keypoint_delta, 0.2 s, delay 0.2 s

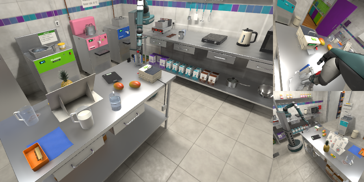R 5 735 1824, 0 100 -1, -18 -1 -98, 26, tips 16 18 124, 15 76 125, 7 43 74. Base. Camera 1823, -3 59 81, 100 5 0

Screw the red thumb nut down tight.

R479499525503501505497501498t499499500m500500500
